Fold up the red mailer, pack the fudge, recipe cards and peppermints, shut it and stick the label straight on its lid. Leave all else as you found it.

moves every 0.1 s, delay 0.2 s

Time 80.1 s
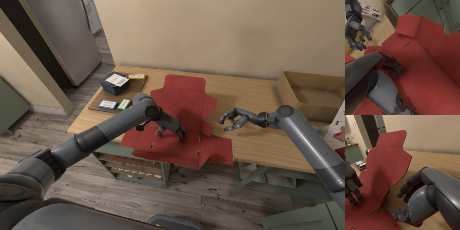C549 R560634347425564482473496596022t517527624i525567625m506566625r487540567e610597245 L500647341502600501401502517082t517503624i528404625m506405625r487460566e410601288 E512550

R503508507488513506500 Lt500499499m500494501
R503508506489513506500
R503508506489512505500
R502508506488512505500 Lm500494501
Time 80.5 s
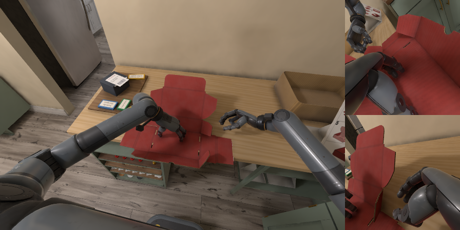C549 R560637350416553487494514599022t517527624i525567625m506566625r487540567e610597243 L500647341502600501401502517082t517503623i528404625m506404625r487460566e410601288 E512550

R503508506488513505500 Lt500499501
R502508505489513505500 Lm500493501
R502508505489512506500 L500509500
R502508505489512506500
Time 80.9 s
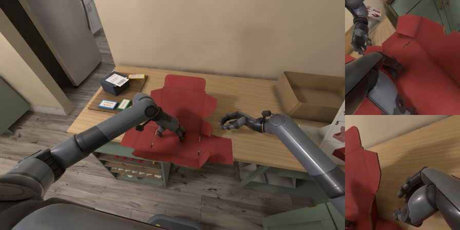C549 R561639352411546494509529595022t517527624i525567625m506566625r487540567e610597242 L500647341502600501401502517082t517503623i528404625m506404625r487460566e410601288 E512550

R502506504492508503500
R501503503497503501500
Lm500492500
Lt501500500
